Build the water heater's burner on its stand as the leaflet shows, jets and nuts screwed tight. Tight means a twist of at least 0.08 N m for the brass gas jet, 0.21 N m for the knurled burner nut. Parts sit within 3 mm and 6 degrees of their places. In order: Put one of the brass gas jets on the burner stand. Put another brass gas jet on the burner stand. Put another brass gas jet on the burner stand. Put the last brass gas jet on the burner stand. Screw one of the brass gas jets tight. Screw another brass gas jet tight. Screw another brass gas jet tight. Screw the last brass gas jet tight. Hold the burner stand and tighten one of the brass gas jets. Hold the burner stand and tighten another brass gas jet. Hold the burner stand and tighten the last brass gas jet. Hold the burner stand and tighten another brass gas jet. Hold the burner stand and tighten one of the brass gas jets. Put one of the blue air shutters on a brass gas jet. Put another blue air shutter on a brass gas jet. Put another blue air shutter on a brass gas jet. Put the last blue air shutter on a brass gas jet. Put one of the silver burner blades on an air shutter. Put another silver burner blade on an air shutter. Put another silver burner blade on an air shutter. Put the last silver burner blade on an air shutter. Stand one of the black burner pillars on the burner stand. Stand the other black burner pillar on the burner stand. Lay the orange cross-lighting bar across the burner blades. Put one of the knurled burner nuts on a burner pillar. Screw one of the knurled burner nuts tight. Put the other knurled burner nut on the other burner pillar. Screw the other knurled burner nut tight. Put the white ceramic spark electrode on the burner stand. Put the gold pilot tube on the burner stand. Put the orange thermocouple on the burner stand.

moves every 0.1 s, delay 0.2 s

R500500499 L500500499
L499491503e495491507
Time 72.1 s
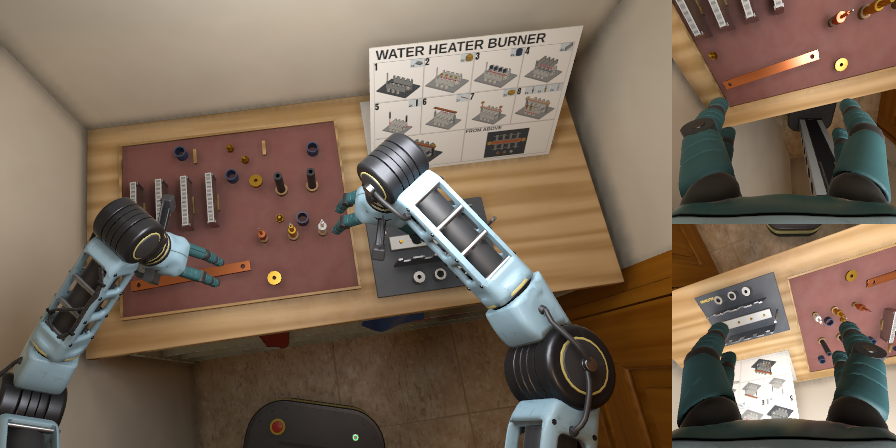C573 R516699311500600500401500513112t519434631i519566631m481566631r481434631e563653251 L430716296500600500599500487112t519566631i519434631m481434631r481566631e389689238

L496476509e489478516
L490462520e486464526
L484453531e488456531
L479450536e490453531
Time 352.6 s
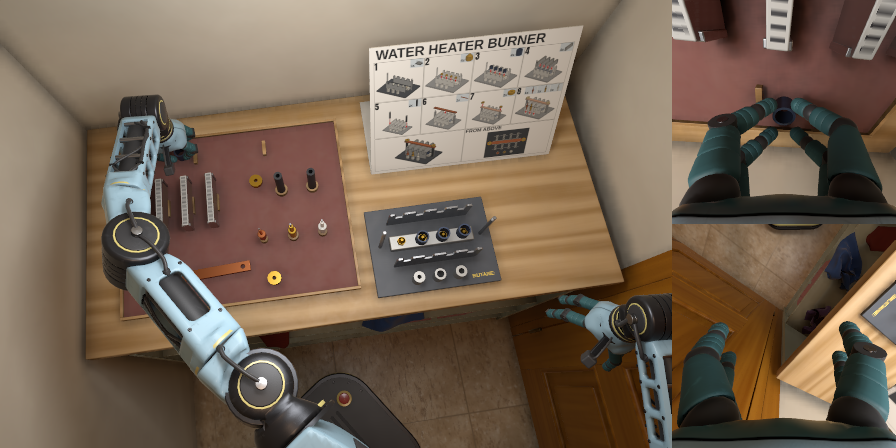C573 R614736270500600500431500573112t519434631i519566631m481566631r481434631e613692195 L409760374497599516402500478013t519515631i519485631m481485631r481515631e425682294

Lt500495500i500505500m500505500r500495500
hold
Lt500494500i500505500m500505500r500495500
Lt500494500i500505500m500505500r500495500
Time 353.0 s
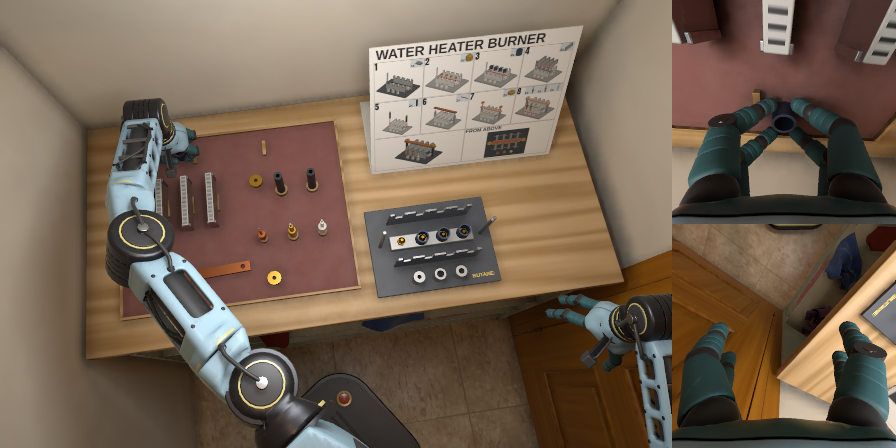C573 R614736270500600500432500573112t519434631i519566631m481566631r481434631e613692195 L409762374497599516402500478009t519512631i519487631m481487631r481513631e426682295

Lt500494500i500505500m500505500r500495500
Li500501500m500505500r500499500
Lt500497498i500505498m500504498r500496498
Lt500496497i500507496m500506496r500494496
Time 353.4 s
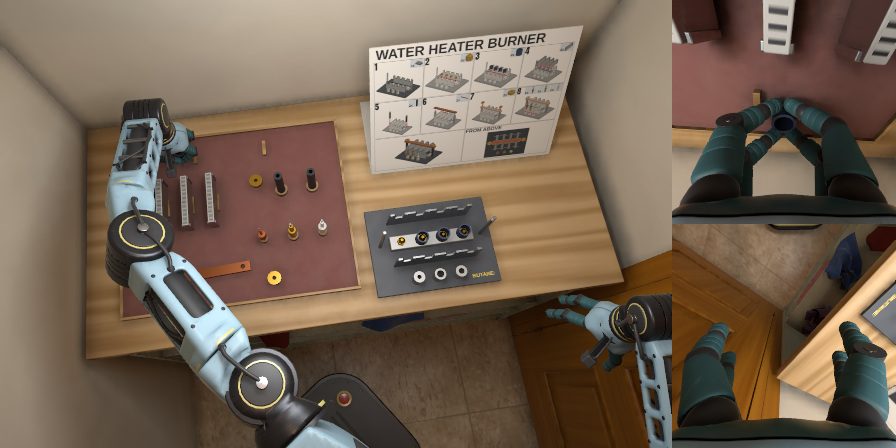C573 R614736270500600500431500573112t519434631i519566631m481566631r481434631e613692195 L410762374497599516402500478000t519506632i519491632m481492632r481508632e426682295

Lr500493497
Lt499495498i500509496m500507497r500493497
Li500508497r500493498
hold
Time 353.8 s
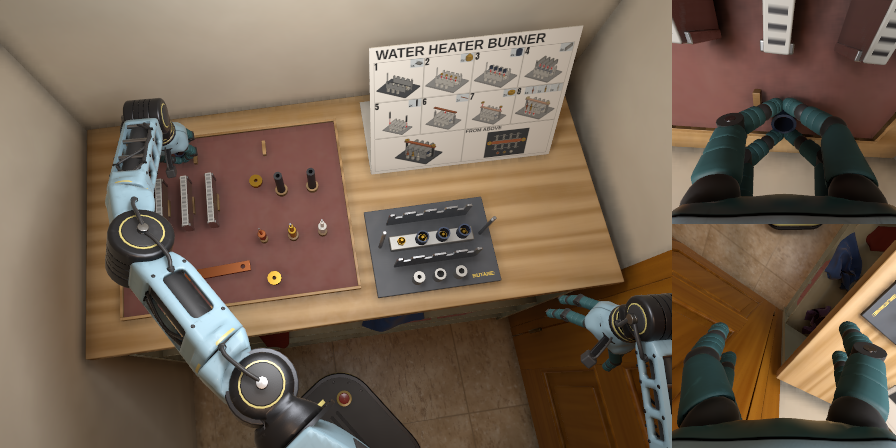C573 R614736270500600500431500573112t519434631i519566631m481566631r481434631e613692195 L409762374497599516402500478000t519505630i519492631m481493630r481507630e426682295

hold
hold
hold
hold
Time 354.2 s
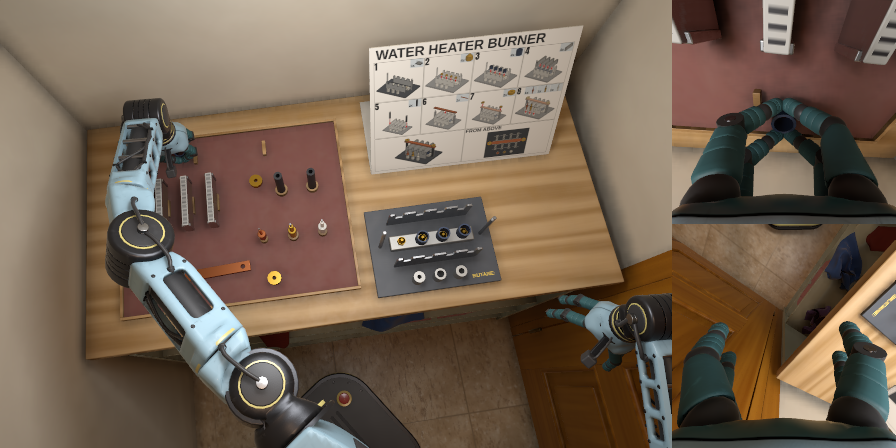C573 R614736270500600500431500573112t519434631i519566631m481566631r481434631e613692195 L410762374497599516402500478000t519505631i519492631m481493631r481507631e426682295

L500500498
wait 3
L501483498
L504465497500501500500
L512444493500504500500
L523435488500509500500e477492475
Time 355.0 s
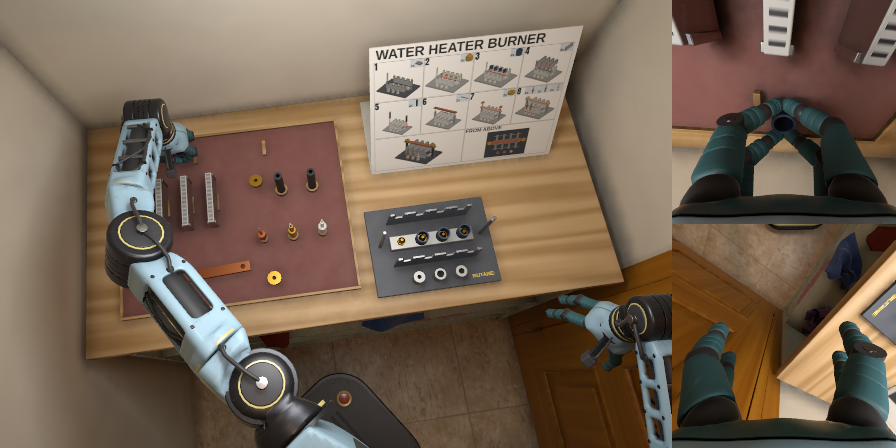C573 R614736270500600500432500573112t519434631i519566631m481566631r481434631e613692195 L410762374497599516402500478000t519505631i519492631m481493631r481507631e425682294

L541443480500516501500e477495471
L557459473500523501500e480497472
L569475468500527500500
L576485465499530500500
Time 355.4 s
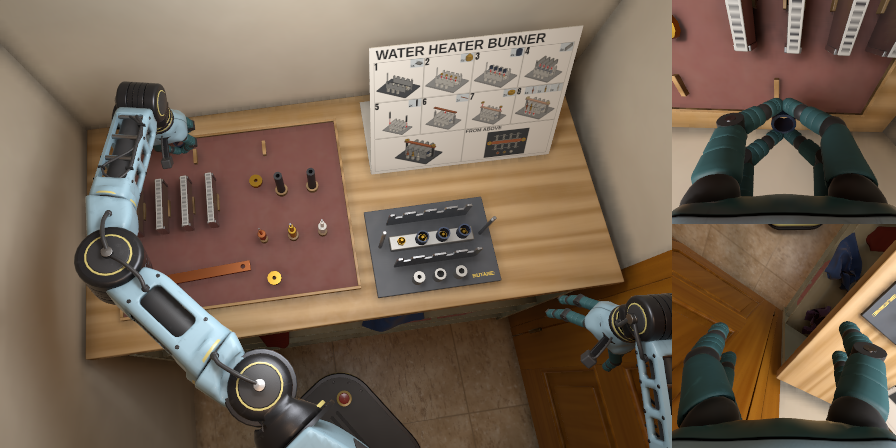C573 R614736270500600500431500573112t519434631i519566631m481566631r481434631e612692195 L416743371498599516401500486000t519505631i519492631m481493631r481507631e419679286

L579489464499530499500
L580491463499531499500
L580491463499531499500
L580492462499531499500
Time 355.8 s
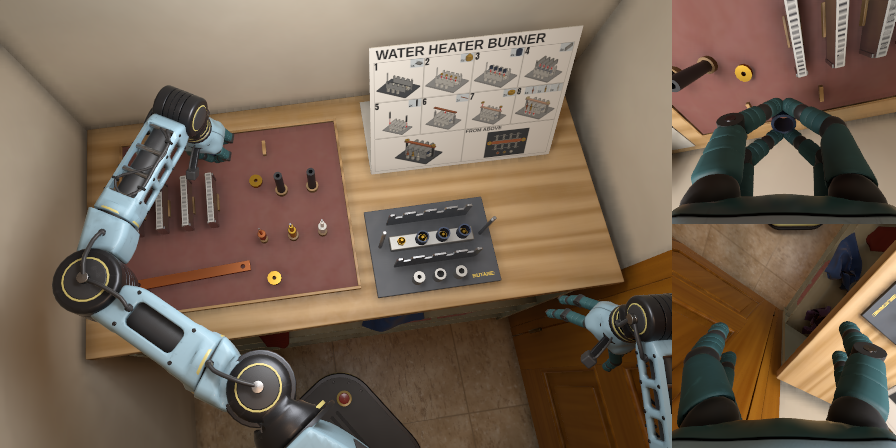C573 R614736270500600500432500573112t519434631i519566631m481566631r481434631e612692195 L439736361501599516401499517000t519505631i519492631m481493631r481507631e414678280

L580492462499531499500e509504515
L580492463499531499500
L580491463499532499500
L580491463499532499500
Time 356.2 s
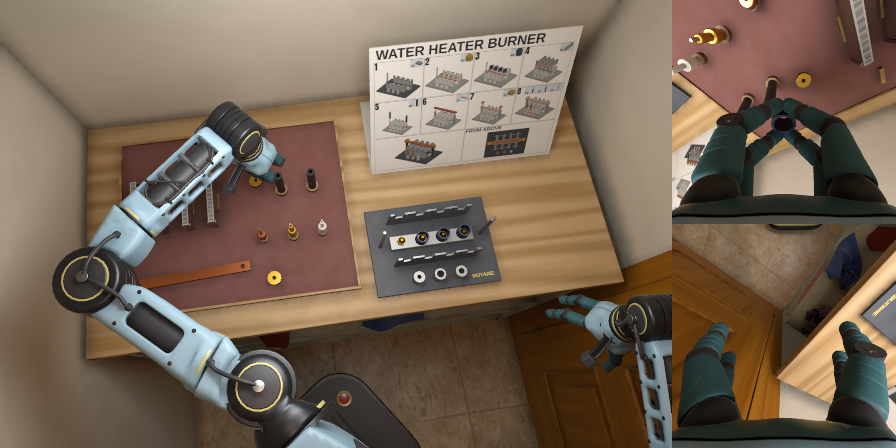C573 R614736270500600500432500573112t519434631i519566631m481566631r481434631e612692195 L468733349507599514415499552000t519505631i519492631m481493631r481507631e416678283

L580492463499531499500
L580492463499531500500
L580492463499531500500
L579493463499531500500
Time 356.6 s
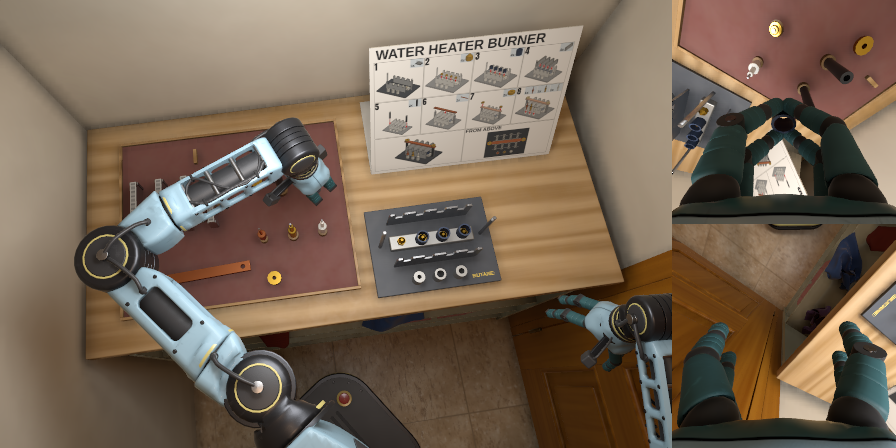C573 R614736270500600500431500573112t519434631i519566631m481566631r481434631e613692195 L494730338512599511438499578000t519505631i519492631m481493631r481507631e425678294

L578499463500530499500
L573510465500528499500
L558530472500523499500
L541549480500516499500e534511515
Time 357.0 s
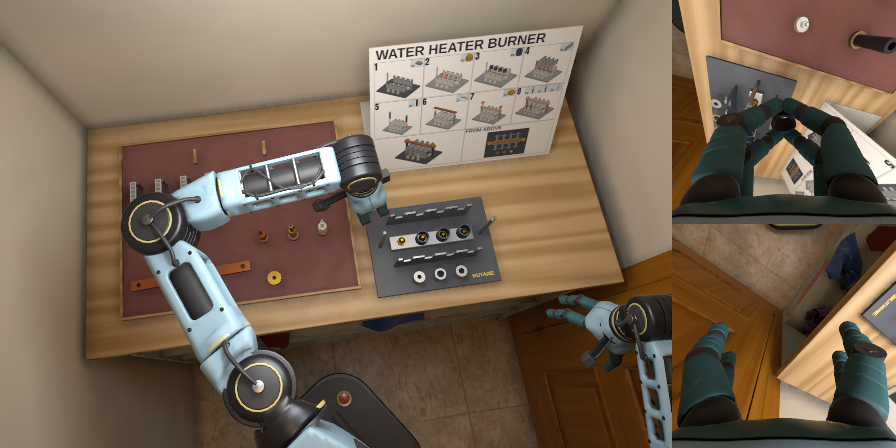C573 R615736270500600500432500573112t519434631i519566631m481566631r481434631e613692194 L517728329513599506463499593000t519505631i519492631m481493631r481507631e437679303

L522556488499509499500
L510552493500505499500
L503535497
hold
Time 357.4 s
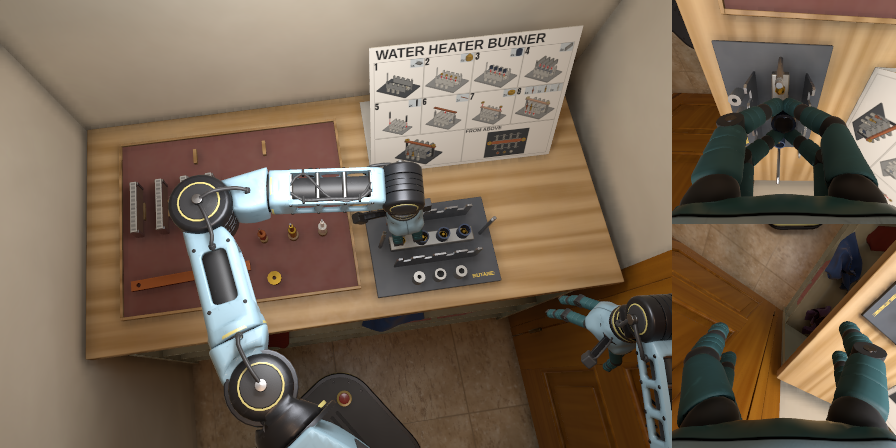C573 R615737270500600500432500573112t519434631i519566631m481566631r481434631e613693194 L534742321514599503485500599000t519505631i519492631m481493631r481507631e450684310

L499507499500500499500
hold
L499501499
hold
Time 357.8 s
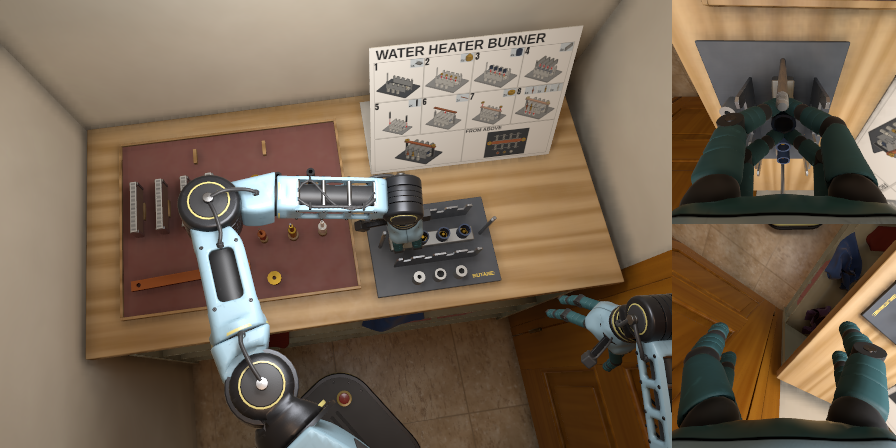C573 R615736270500600500432500573112t519434631i519566631m481566631r481434631e613692194 L534749321515599503486500599000t519505631i519492631m481493631r481507631e451685310

L499505498500500499500
L499513498500500498500
L498521498
L498525498
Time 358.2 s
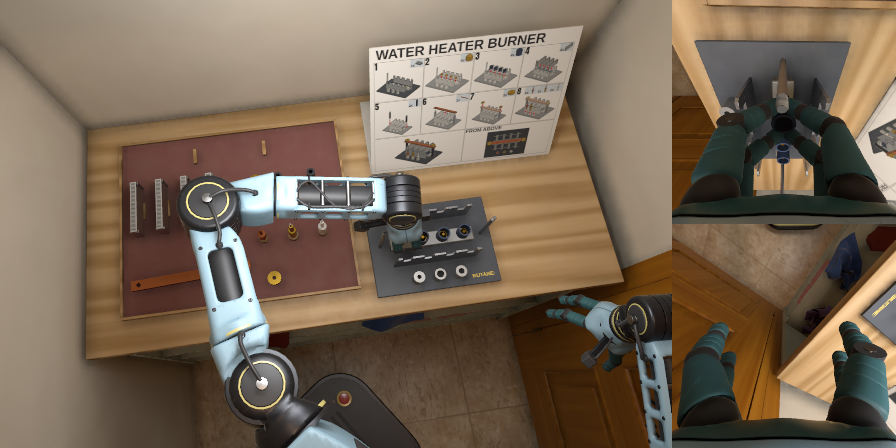C573 R615736270500600500432500573112t519434631i519566631m481566631r481434631e613692194 L534749321516599502486500599000t519505631i519492631m481493631r481507631e450685310

L499521498500500499500
hold
L500506499
hold
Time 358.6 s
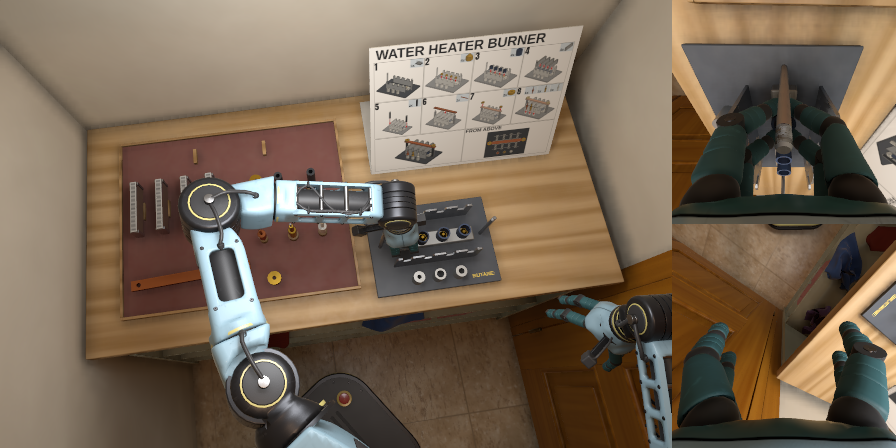C573 R615736270500600500431500573112t519434631i519566631m481566631r481434631e613693194 L534756321517599502486500599000t519505631i519492631m481493631r481507631e450687310

hold
hold
Lt500499499i500504498m500503498r500497498
Lt500505500i500498500m500497500r500503500
Lt500509500i500494500m500493500r500507500
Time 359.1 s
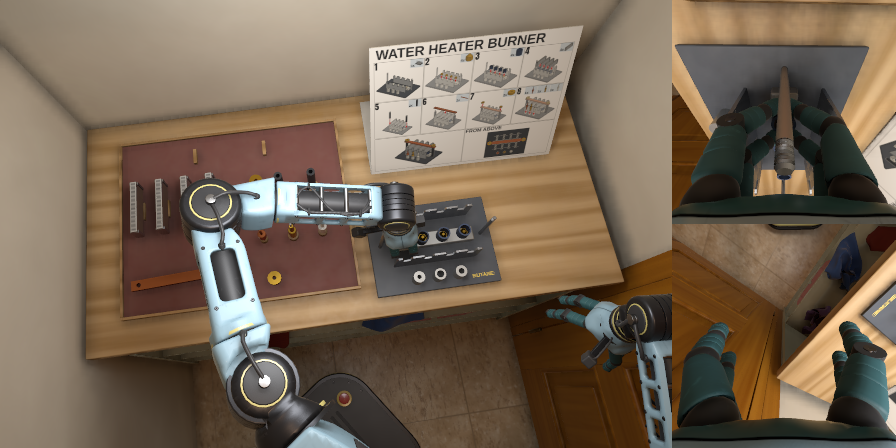C573 R615736270500600500432500573112t519434631i519566631m481566631r481434631e613692194 L534757321517598502486500599000t519505631i519492631m481493631r481507631e450687310

Lt500509500i500493500m500492500r500508500
Li500493500m500493500
Lt500502500i500497500m500497500r500503500
hold
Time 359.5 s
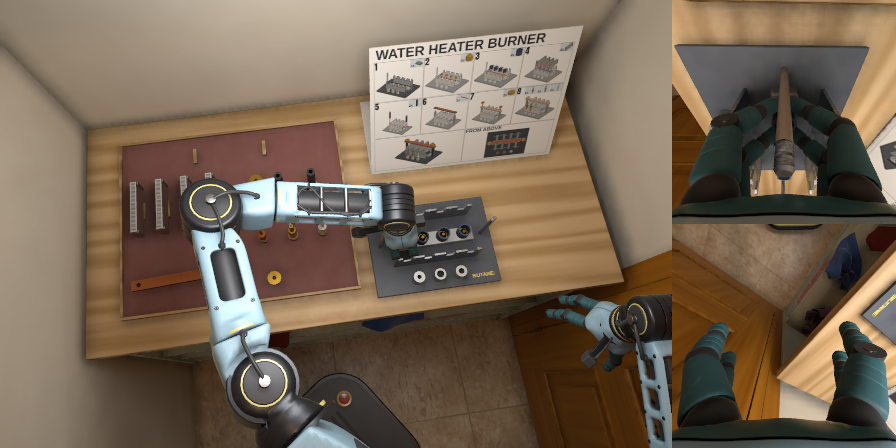C573 R615736270500600500431500573112t519434631i519566631m481566631r481434631e613693194 L534757321517598502486500599012t519515631i519486631m481486630r481514631e450687310

L499499499i500501500
L499493499
L500486499
L500482499
L500483499
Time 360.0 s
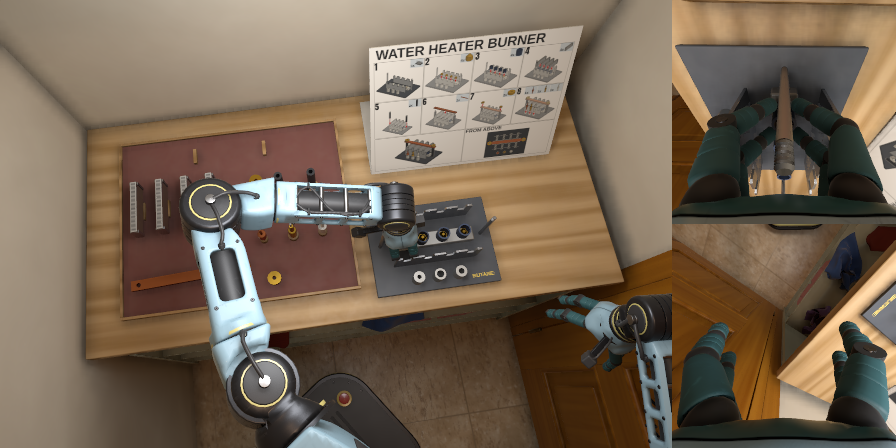C573 R615736270500600500431500573112t519434631i519566631m481566631r481434631e613692194 L534757321517598502486500599013t519515631i519485631m481485631r481515631e450687310

L500488499
hold
hold
hold
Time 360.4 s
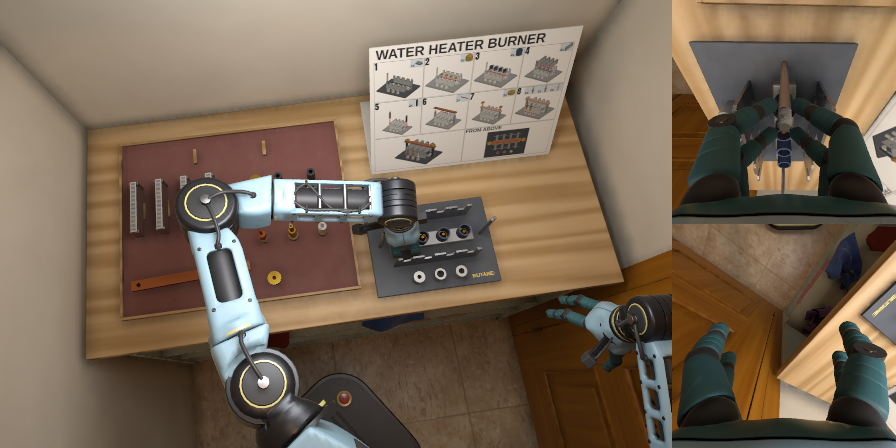C573 R615736270500600500432500573112t519434631i519566631m481566631r481434631e613692194 L534751321517598502486500599013t519515631i519486631m481485631r481515631e449685310

hold
L498480500500499500500t500506500i500493500m500494500r500506500
L494460501500497500500
L481443504500492501500
L466442507500485502500
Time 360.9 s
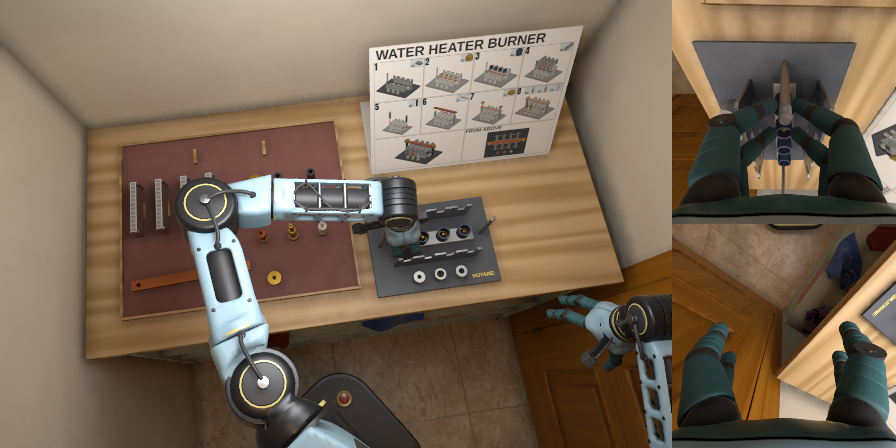C573 R615737270500600500431500573112t519434631i519566631m481566631r481434631e613693194 L534750321517598502486500599016t519516631i519484631m481484631r481516631e449685310

L446460512499477503500
L432483515499471504500
L422502518498467504500
L418510519498465504500
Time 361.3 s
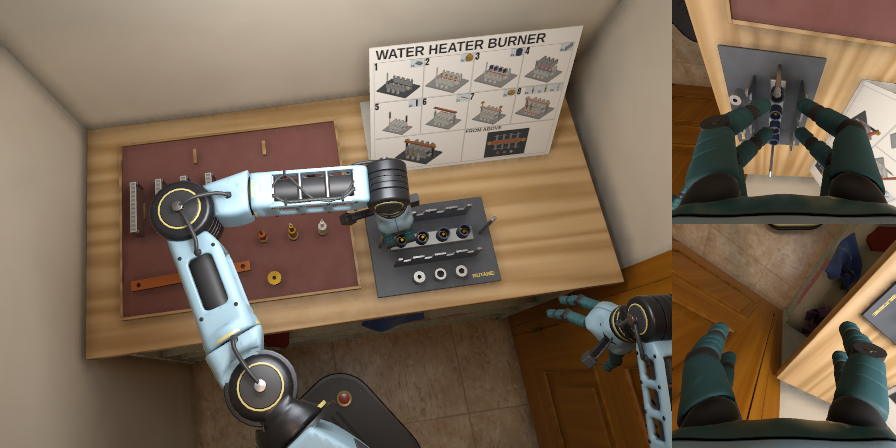C573 R615737270500600500431500573112t519434631i519566631m481566631r481434631e613693194 L522731323515599505468500595026t519521631i519479631m481479631r481521631e437680303

L417513519497464504500
L418513519497464504500e460494458
L417513519497463504500e466497459
L417513519497464504500e472497461
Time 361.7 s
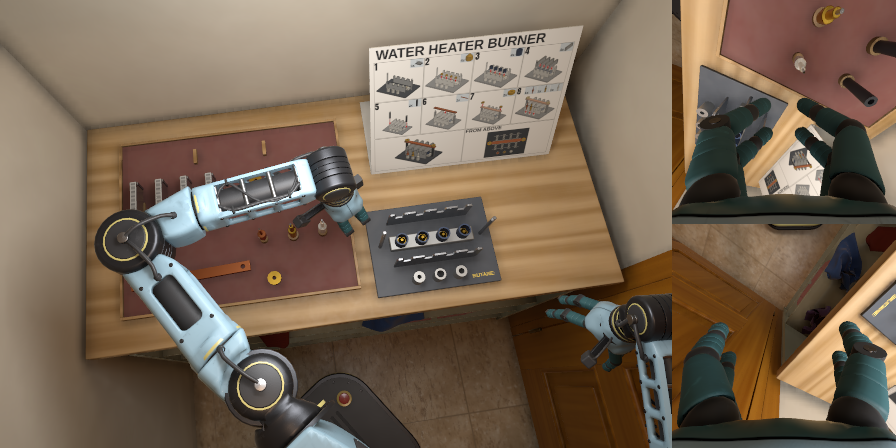C573 R614736270500600500431500573112t519434631i519566631m481566631r481434631e613693195 L500733329510599507439501579026t519521631i519479631m481479631r481521631e424678293

L417514519497464503500
L417514518496464503500
L417513519496464502500
L417513519496464502500
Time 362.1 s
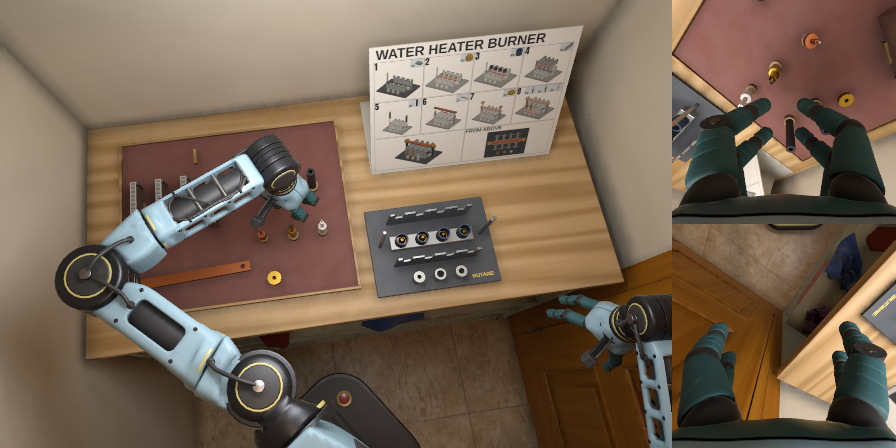C573 R614737270500600500431500573112t519434631i519566631m481566631r481434631e613692195 L470738336504600506410501544026t519521631i519479631m481479631r481521631e413677277

L421514518497466502500e493500485
L428516517497468502500
L443519513498475502500
L459521509498482501500
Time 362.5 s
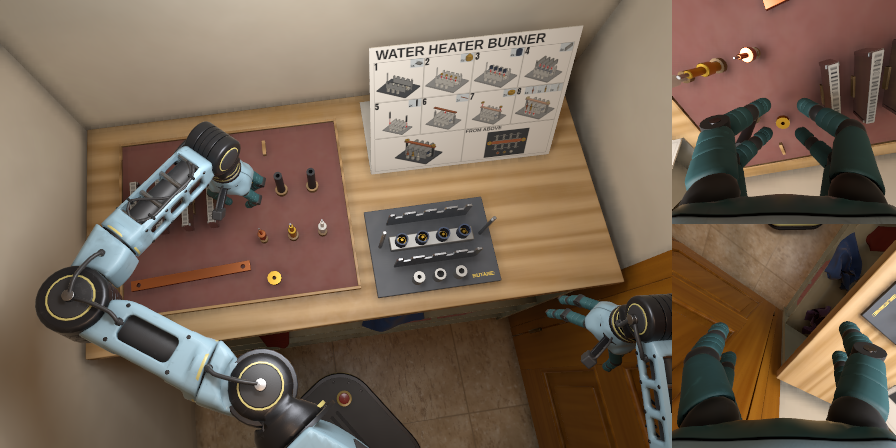C573 R614736270500600500432500573112t519434631i519566631m481566631r481434631e613692194 L444742342501600502400501507026t519521631i519479631m481479631r481521631e411676272

L476517504500490501500
L488510501500495501500
hold
hold
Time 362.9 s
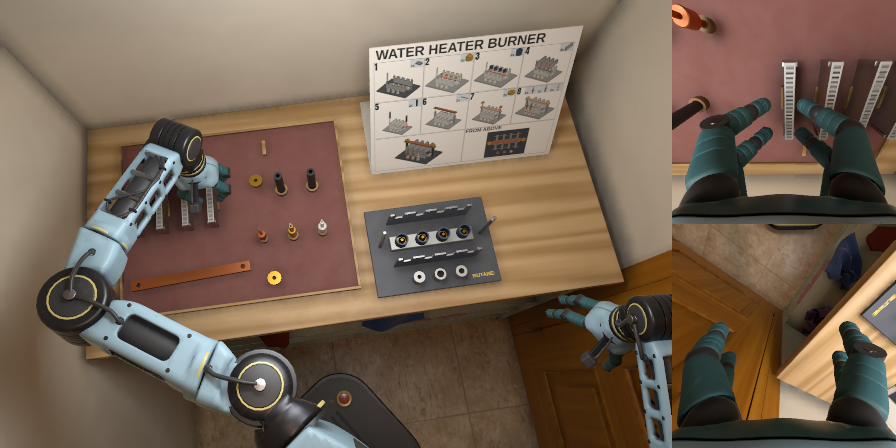C573 R614736270500600500431500573112t519434631i519566631m481566631r481434631e613692195 L431748345501600500401500487026t519521631i519479631m481479631r481521631e411677273

hold
L500512499
L499523499
L499529499
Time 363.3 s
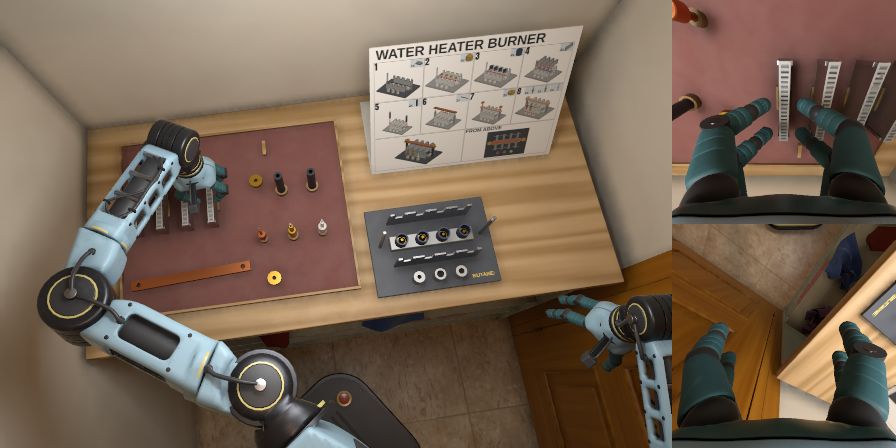C573 R614736270500600500431500573112t519434631i519566631m481566631r481434631e613692195 L430749345500600500401500486026t519521631i519479631m481479631r481521631e411676273

L500526499
L500517498
L500509498
hold
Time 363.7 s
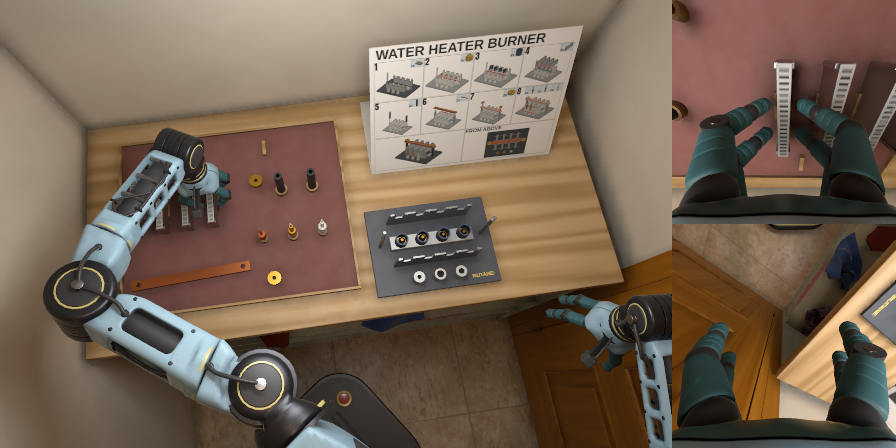C573 R614736270500600500431500573112t519434631i519566631m481566631r481434631e613692195 L430758345500600499401500486026t519521631i519479631m481479631r481521631e412677275

L500501499t500496500i500505500m500504500r500496500
hold
Lt500496500i500505500r500496500
Lt500496500i500505500m500504500r500496500
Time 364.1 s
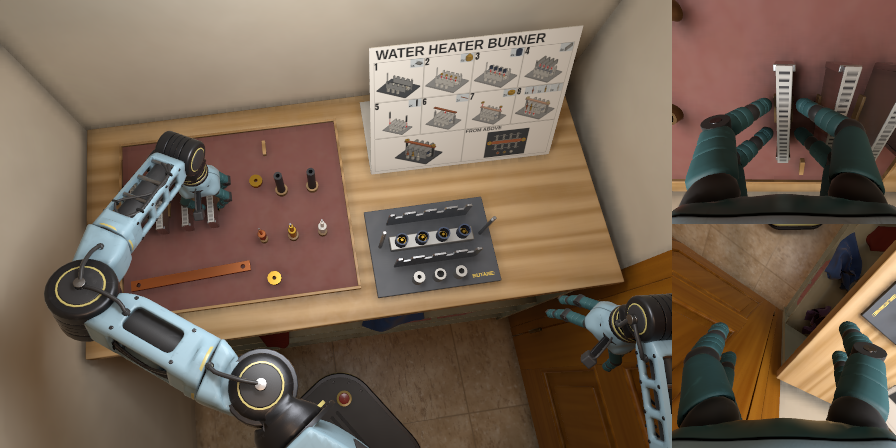C573 R614736270500600500432500573112t519434631i519566631m481566631r481434631e613692195 L430758345500600500401500486020t519518631i519482631m481482631r481518631e412677275

Lt500496500i500505500r500496500
Lt500496500m500504500r500496500
Lt500501500i500501500m500499500r500499500
Lt500490496i500517492m500515494r500484493
